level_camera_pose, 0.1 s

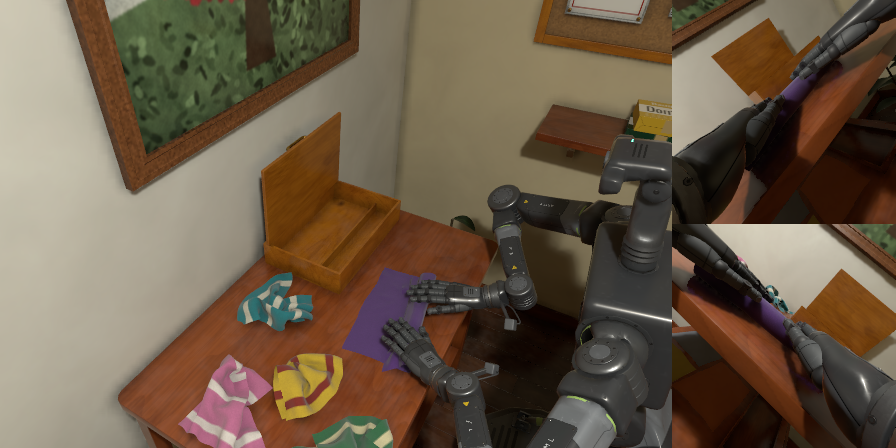R 275 1007 871, -47 88 10, -86 -48 17, 30, tips 56 104 75, 27 144 96, 4 154 102, -17 145 97, -40 124 83. L 188 1008 733, -23 88 42, 42 48 -77, 31, tips 56 -104 75, 27 -145 95, 4 -154 102, -17 -144 98, -40 -123 85. Camera 982, 0 62 78, 100 0 0
R569752468453588510414452517030t500500500i500500500m500500500r500500500l500500500 L547752433477588542542548423031t500500500i500500500m500500500r500500500l500500500

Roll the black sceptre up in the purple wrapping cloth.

R569752468454588509413453517029i500497503m500499501l500497504 L547753433477588542542547423027i500503503l500501500
